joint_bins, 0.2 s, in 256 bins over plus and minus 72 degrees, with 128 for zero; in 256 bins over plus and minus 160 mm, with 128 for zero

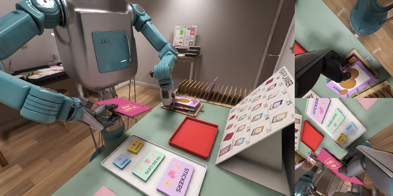R joints 41 58 -56 87 120 -71 87, 399 -205 170, -19 98 0, 0 0 -100, 12, tips 15 39 124, 21 66 125, 4 67 125. L joints 48 15 -72 84 33 -107 -17, 390 169 57, -10 86 -51, -20 48 85, 21, tips 15 -29 124, 21 -65 126, 4 -65 125. Torso joints 388. Base. Camera 794 -447 427, -63 64 -44, 72 69 -2

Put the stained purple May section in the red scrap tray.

128 128 128 128 128 128 128 0 128 128 128 128 128 128 128 128 128 132 122 124 117 131 123 126 57 128 128 128 128 128 128 128 128 128 128 128 128 128
